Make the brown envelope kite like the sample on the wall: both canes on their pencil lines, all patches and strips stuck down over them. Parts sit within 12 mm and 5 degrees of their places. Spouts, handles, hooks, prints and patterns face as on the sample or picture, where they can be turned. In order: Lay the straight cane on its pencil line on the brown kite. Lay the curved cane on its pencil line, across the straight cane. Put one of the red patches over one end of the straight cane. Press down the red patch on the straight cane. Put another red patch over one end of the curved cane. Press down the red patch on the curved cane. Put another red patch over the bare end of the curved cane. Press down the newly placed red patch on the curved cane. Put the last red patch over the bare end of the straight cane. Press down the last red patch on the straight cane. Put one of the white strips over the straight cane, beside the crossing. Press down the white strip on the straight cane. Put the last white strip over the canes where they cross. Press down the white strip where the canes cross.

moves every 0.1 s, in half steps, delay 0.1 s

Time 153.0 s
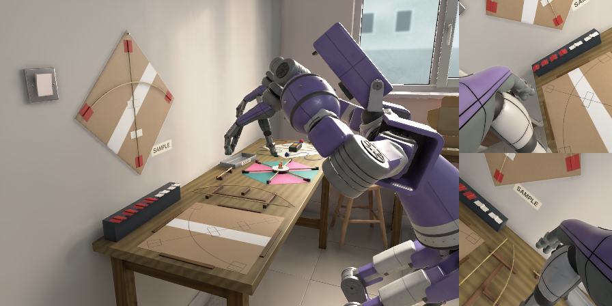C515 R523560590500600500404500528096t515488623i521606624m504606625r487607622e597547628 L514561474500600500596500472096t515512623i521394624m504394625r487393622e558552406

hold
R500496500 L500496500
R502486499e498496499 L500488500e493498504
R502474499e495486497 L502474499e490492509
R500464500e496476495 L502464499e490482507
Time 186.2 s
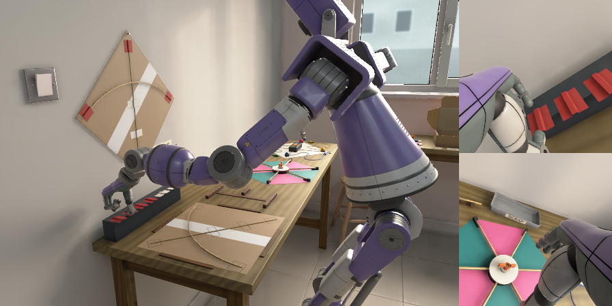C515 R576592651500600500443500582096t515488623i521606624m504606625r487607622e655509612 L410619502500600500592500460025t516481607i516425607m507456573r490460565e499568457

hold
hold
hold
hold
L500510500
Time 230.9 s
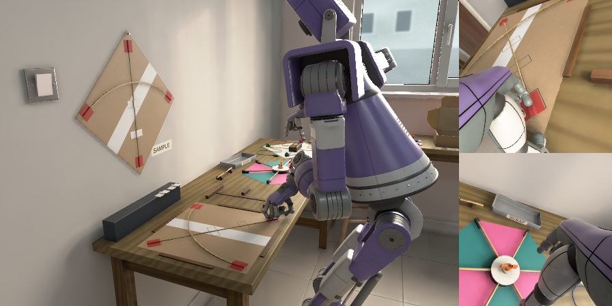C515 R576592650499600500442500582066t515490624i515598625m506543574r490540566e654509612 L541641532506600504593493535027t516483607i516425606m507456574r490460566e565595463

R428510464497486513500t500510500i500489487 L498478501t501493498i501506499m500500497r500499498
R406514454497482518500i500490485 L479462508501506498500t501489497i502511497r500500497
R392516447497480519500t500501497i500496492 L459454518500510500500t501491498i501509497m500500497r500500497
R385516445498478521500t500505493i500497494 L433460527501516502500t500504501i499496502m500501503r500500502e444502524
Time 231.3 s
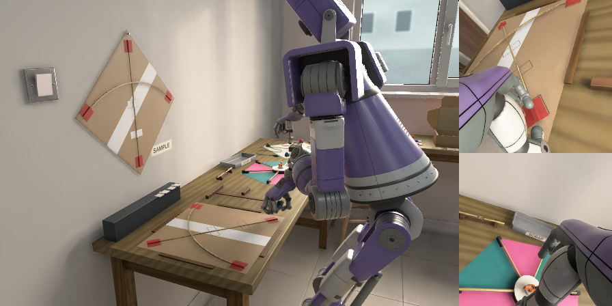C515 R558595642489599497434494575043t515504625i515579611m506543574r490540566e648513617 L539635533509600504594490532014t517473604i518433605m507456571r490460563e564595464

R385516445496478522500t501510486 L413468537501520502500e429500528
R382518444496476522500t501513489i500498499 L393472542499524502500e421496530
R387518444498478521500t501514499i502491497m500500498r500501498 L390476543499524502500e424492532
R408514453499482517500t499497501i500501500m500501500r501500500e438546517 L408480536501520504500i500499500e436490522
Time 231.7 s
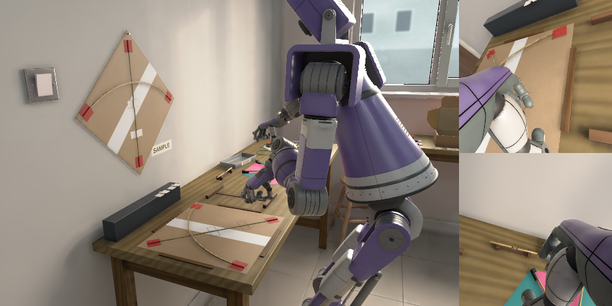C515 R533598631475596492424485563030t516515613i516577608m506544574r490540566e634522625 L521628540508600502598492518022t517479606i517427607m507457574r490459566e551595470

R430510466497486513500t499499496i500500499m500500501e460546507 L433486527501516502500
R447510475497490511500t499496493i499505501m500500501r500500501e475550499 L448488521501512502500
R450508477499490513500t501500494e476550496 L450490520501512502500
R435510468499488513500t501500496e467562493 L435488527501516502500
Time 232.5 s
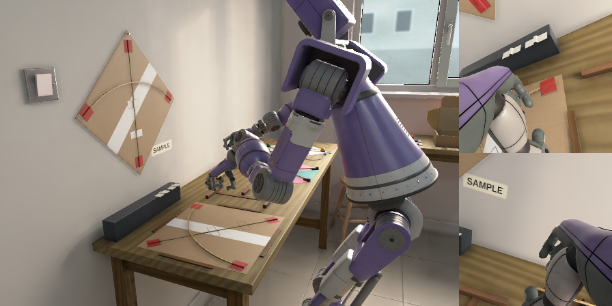C515 R499603614457589481417470546030t516516607i516578607m506544574r490540566e613547625 L487621554505600500600495492022t517479606i517427607m507457574r490459566e528589479

R393524445499482519500e419584450 L384478547501526504500
R404530446499488513500e424576442 L384484547501526504500
R415532447500494508500e428568437 L386490546501526504500
R424540444499496504500e432566430 L392502543501526504500
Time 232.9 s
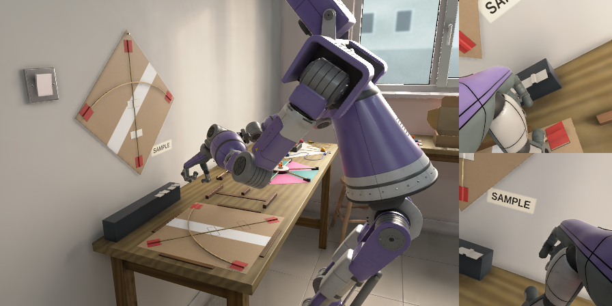C515 R477608603450583475416461537030t516516607i516578607m506544574r490540566e596563616 L463617564502600499596497473022t517479606i517427607m507457574r490459566e515580487

R429542447e435560425 L405508539503522503500
R431542447 L423512530503518503500
R433544446 L448512521501512504500
R437538451 L470508512501506504500
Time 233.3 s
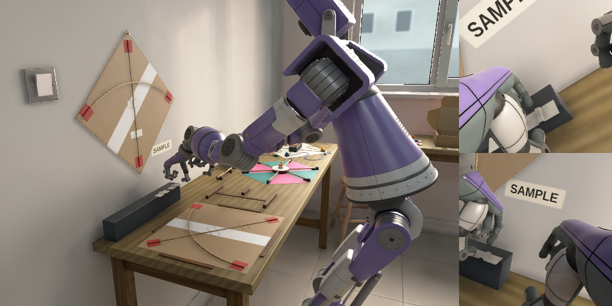C515 R462616592450582474416460536030t516516607i516578607m506544574r490540566e582575602 L445619572501600499591499459022t517479606i517427607m507457574r490459566e506569496

R444536455
R457526466
R470518475
R482510486
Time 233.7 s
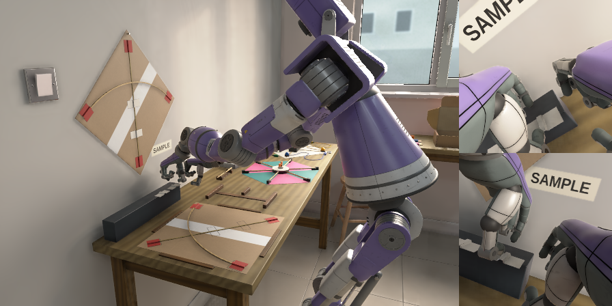C515 R451623584450582474416460536030t516516607i516578607m506544574r490540566e569576591 L442619573499600500591500458022t517479606i517427607m507457574r490459566e505566499

hold
hold
hold
hold
R493502498 L500510500
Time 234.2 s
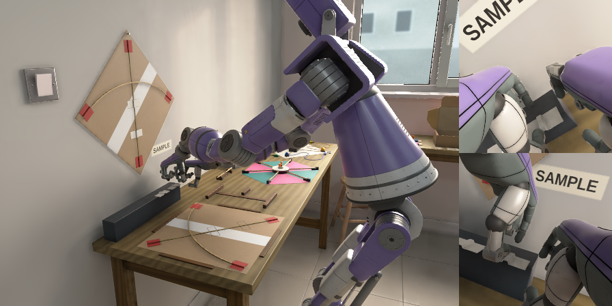C515 R450624583449582474416460536030t516516607i516578607m506544574r490540566e566576589 L442619573499600500591501458022t517479606i517427607m507457574r490459566e505566498

R483504492 L499518498
R473504487 L500524500
R467506484 L500522500
R468504488 L500518500
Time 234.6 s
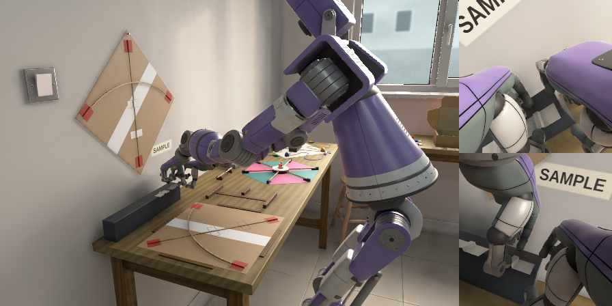C515 R446625581450582474416460536030t516516607i516578607m506544574r490540566e563575587 L442623573499600500591500458022t517479606i517427607m507457574r490459566e505567499

R474502495 L500510500
R481502499 L500504500
R486500502
R492500500
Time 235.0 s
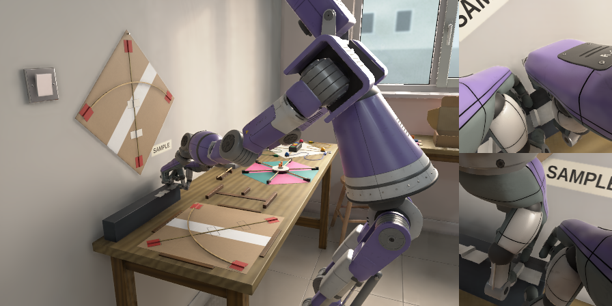C515 R441625580449582474416460536030t516516607i516578607m506544574r490540566e555571583 L442625573499600500591501458022t517479606i517427607m507457574r490459566e506567500

L500504500499502498500i500499501
hold
Lt500498500i500502501
Lt500495501i500504501
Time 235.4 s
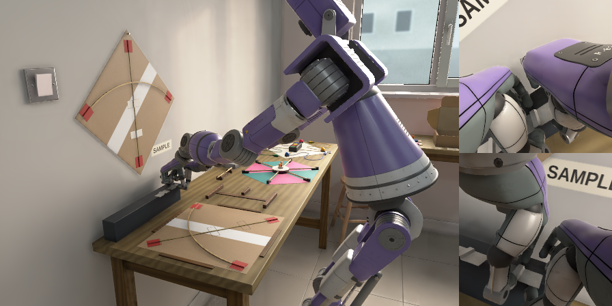C515 R440625580449582474416460536030t516516607i516578607m506544574r490540566e554570583 L442625573500600500590500457022t517479606i517427607m507457574r490459566e506566500

hold
Li500504501
Lt500498500i500504501
Li500504501
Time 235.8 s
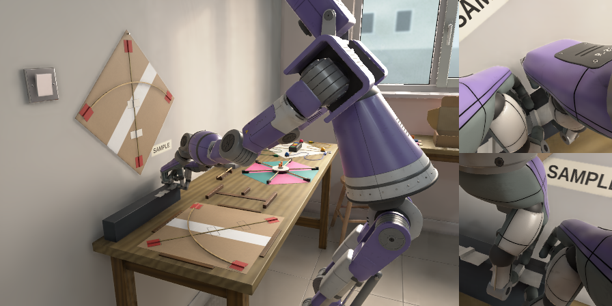C515 R440625580449582474416460536030t516516607i516578607m506544574r490540566e554570583 L442625573500600500590500457015t517475607i517431607m507457574r490459566e506566500

Lt500498500i500504501
Lt500502500i501505501
hold
Lt500501499i500500501
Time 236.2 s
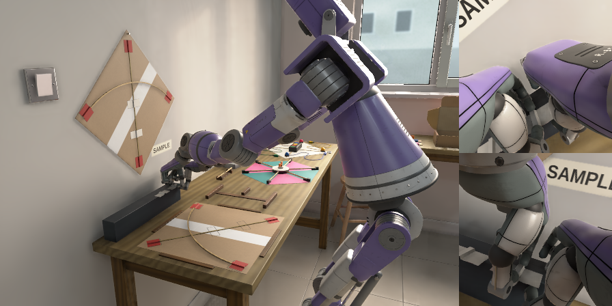C515 R440625580449582474416460536030t516516607i516578607m506544574r490540566e554570583 L442625573500600500590500457013t517474607i518436608m507457574r490459566e506566500

L502504499t500497499i500501499m500500499r500500499
Lt501496499i500502499m500500497r500500497
hold
Lt500497499i500503499m500500497r500500497
Lm500500497r500500497
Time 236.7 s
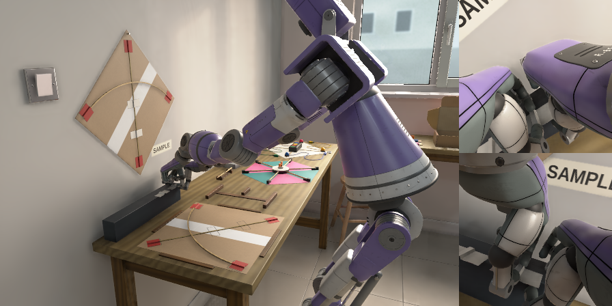C515 R440625580449582474416460536030t516516607i516578607m506544574r490540566e554570583 L442625573500600500590500457011t517473606i518436607m507457572r490459563e506566500

R500496500 L500500500m500500497
R500490500 L499498498t500499500m500500497r500499498
R501488502 L499496498
R500488500 L500494500
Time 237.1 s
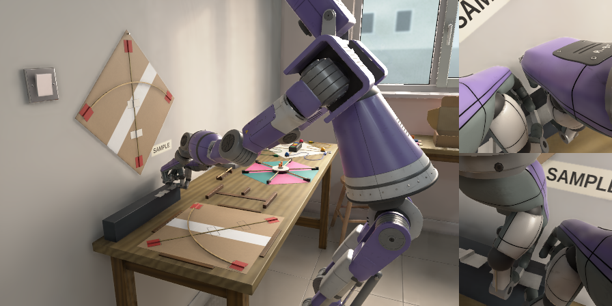C515 R440624580450582474416460536030t516516607i516578607m506544574r490540566e555570583 L442624573500600500590500457010t517472606i518436607m507457568r490459560e506566500

R499488498 L500494500m500499498r500500499
R499486496 L500494500t500498499i501504499
R499488496
R499490496t499501500 L500494500
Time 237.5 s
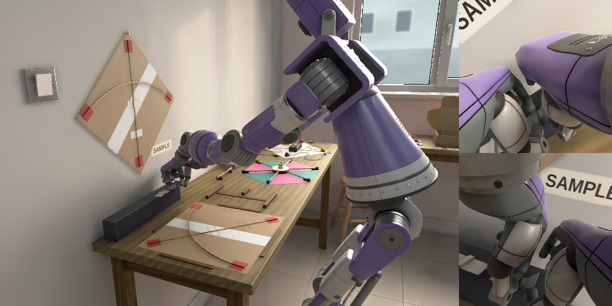C515 R440622579449582474416460536030t517515607i516578607m506544574r490540566e556571584 L442624573500600500590500457010t517471607i518436608m507456566r490459559e506567499

R499490496 L500494500
R499492498 L500496500
R500492500 L500494500
R501492502t500500499 L500494500
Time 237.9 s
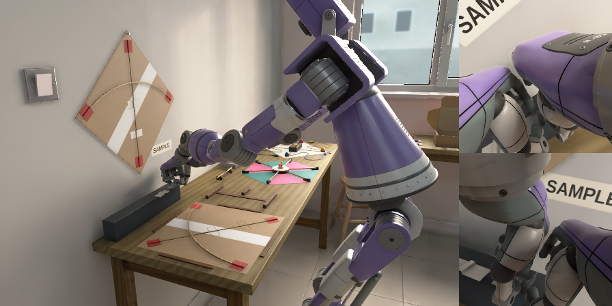C515 R440620579449582474416460536030t515516607i516578607m506544574r490540566e556571584 L442622573500600500590500457010t518471606i518436608m507456566r490459559e505566499

R504496505 L502494499
R511498511 L501494498
R524500520 L501494496
R535502530 L501492496
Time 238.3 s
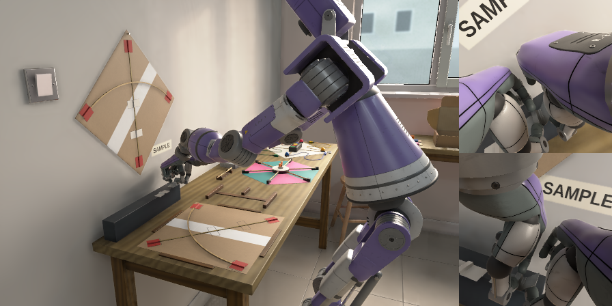C515 R441619580449582474416459536029t516517607i516578607m506544574r490540566e557571586 L443621573500600500590500457010t518472607i518436608m507456566r490459559e505567499

R538502531 L498494492
R536502525 L498494494
R520502511
R507502504
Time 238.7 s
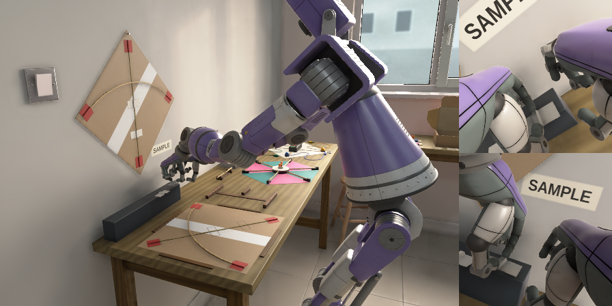C515 R448619586449582474416460536029t516516607i516578607m506544574r490540566e565573591 L443619572500600500590500457010t518472607i518436608m507456566r490459559e505567497

hold
hold
R513498509 L512498492500496500500
R531496520 L528498482500490500500
R556492536 L550500465500484500500
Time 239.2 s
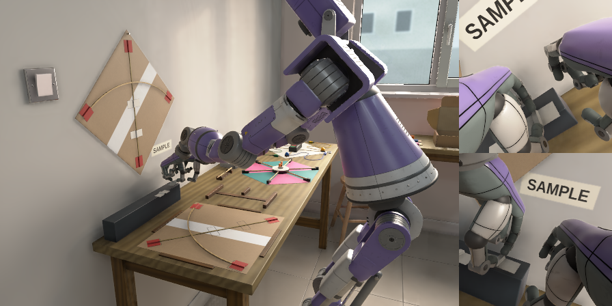C515 R448619586449582474416460536029t516516607i516578607m506544574r490540566e567573593 L443619572500600500590500457010t518472607i518436608m507456566r490459559e505568497

R576486547 L568502452500478500500
R586486555 L586508436500472500500e542556434
R584486555 L599516424500466500500e551556432
R563490540 L601522422499466498500
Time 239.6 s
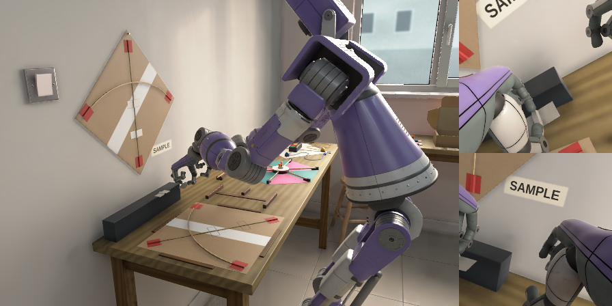C515 R461617594449582475416459536029t516516607i516578607m506544574r490540566e582574603 L454619564500600500595500470010t518472607i518436608m507456566r490459559e512578486

R543494527 L602528418498464499500
R520498511 L600528420498466499500
L603530417498464499500
L603530417500464500500e573530442
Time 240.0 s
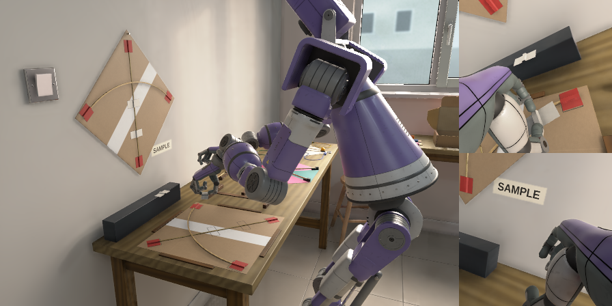C515 R473615602449582474416460536029t516516607i516578607m506544574r490540566e591571609 L477624545500600500600500497010t518472607i518436608m507456566r490459559e525588472

L602532419500466500500
L593534424498470499500
L585534433498472499500
L566534448498480499500
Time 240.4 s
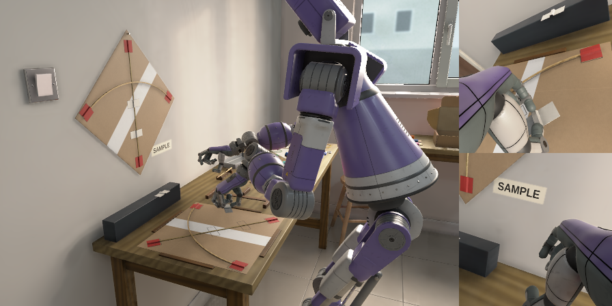C515 R473615602449582474416460536029t516516607i516578607m506544574r490540566e591571609 L498630528500600501598500521010t518472607i518436608m507456566r490459559e541593460

R500500500 L549530461498486499500e535500469
L529524477
L516518489500498500500
hold
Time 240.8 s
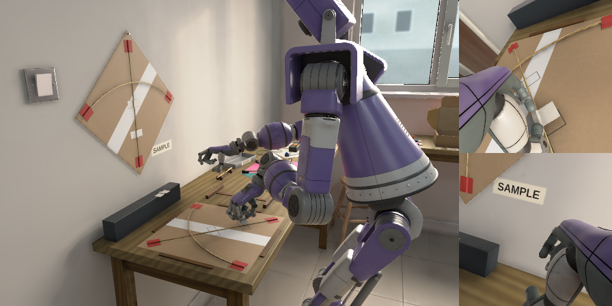C515 R473615602449582474416460536029t516516607i516578607m506544574r490540566e591571609 L509636519500600500595500531010t518472607i518436608m507456566r490459559e549594454

L501504498
hold
hold
L500506500t498498498i500504498
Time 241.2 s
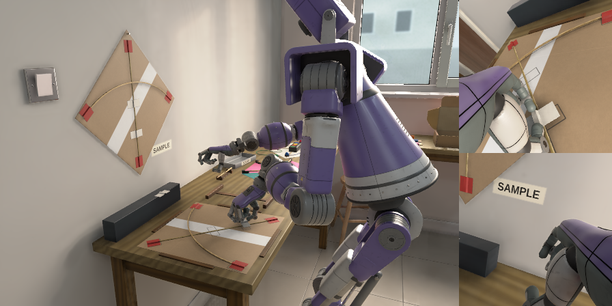C515 R473615602449582474416460536029t516516607i516578607m506544574r490540566e591571609 L509638519500600500595500531010t518472607i518436608m507456566r490459559e550594453

L501512502
L501514502
L501512502
L500510500
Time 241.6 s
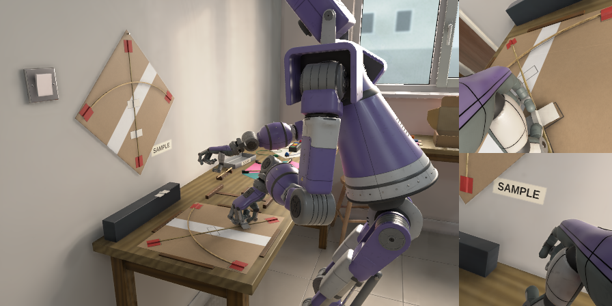C515 R473615602450582474416460536029t516516607i516578607m506544574r490540566e591571609 L509640519500600500595500531010t516471606i518436608m507456566r490459559e551594453

L500508500
hold
L500504500t500499499i501504499
Lt500499500i500501500
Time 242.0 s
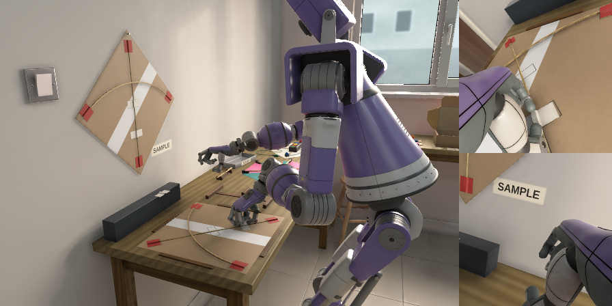C515 R474615602449582474416460536029t516516607i516578607m506544574r490540566e591571609 L509641519500600500595500531010t516471606i518436608m507456566r490459559e551594453

Lt500501500i500499500
Lt500502500
Lt500503500i500498500
Lt499503500i499497500
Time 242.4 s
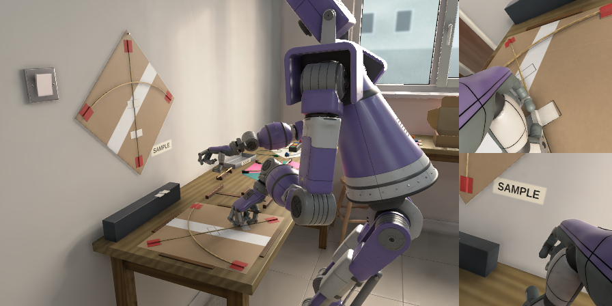C515 R474615602449582474416460536029t516516607i516578607m506544574r490540566e591571609 L509641519500600500595500531011t516472606i518435607m507456566r490459559e551594453

Lt499507502i499492501m500500501r500500501
Lt500509501i499490501m500501505r500501504
Lt500508500i498490500m500500506r500501505
Lt501506500i499493500m500500506r500501505
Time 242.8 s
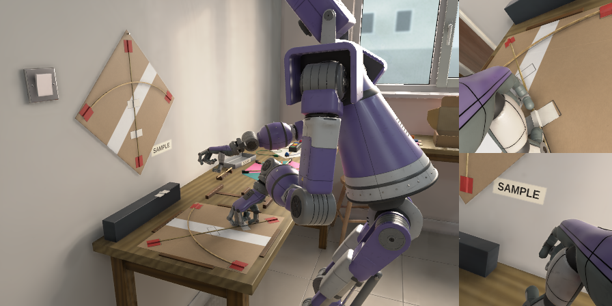C515 R474615602449582474416460536029t516516607i516578607m506544574r490540566e591571609 L509641519500600500595500531020t516478607i517429607m507456567r490459560e551594453

Li499495500
L500498500t501500500i500500501m499500503r500500502
L500496500t500496500i500505500m500500499r500500499
Lt500496499m500500497r500500497
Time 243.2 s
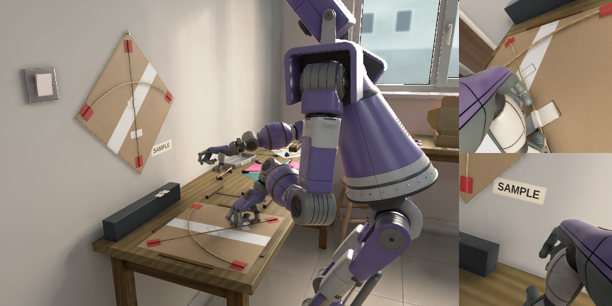C515 R474615602449582474416460536029t516516607i516578607m506544574r490540566e591571609 L509641519500600500595500531028t516483607i516423607m507456573r490460565e551594453

hold
Lt500498499i500502499m500500497r500500497
Lt500501500i500499500m500500503r500500503
L500498500t500501501
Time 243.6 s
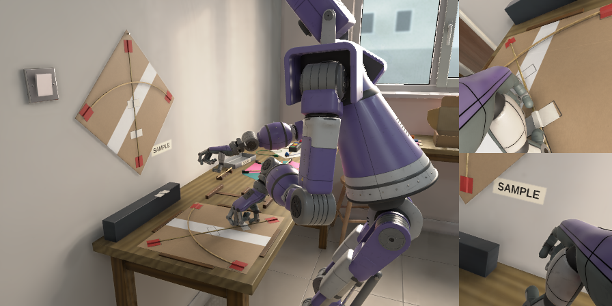C515 R473615602449582474416460536029t516516607i516578607m506544574r490540566e591571609 L509641519500600500595500531021t516479606i517428607m506456570r490460562e551594453

L500492500
L502488501
L512486505502500493500
L524490510503500489500
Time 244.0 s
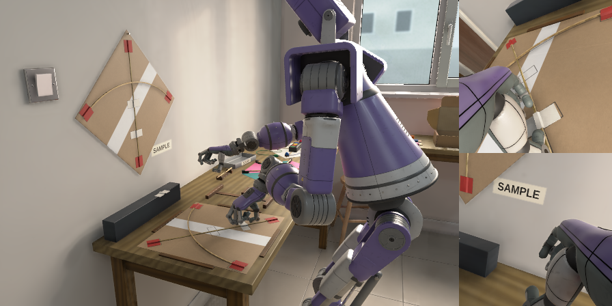C515 R473615602449582474416460536029t516516607i516578607m506544574r490540566e591571609 L510639519500600500595500531023t516480607i517427607m506456574r490460566e551594453

L529500513504500486500
L527512513505502488500
L517522508502502493500
L507526502501500496500
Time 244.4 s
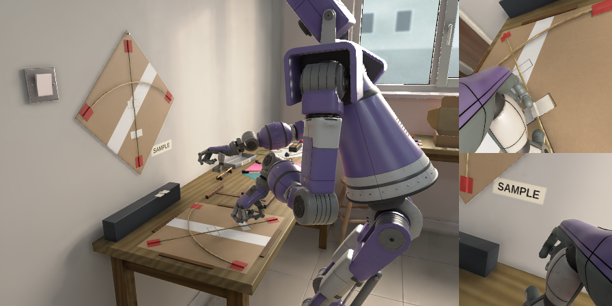C515 R474615602449582474416460536029t516516607i516578607m506544574r490540566e591571609 L515639522508600503595491531023t516480607i517427607m506456574r490460566e553594454

L500522500
L502522501
hold
hold
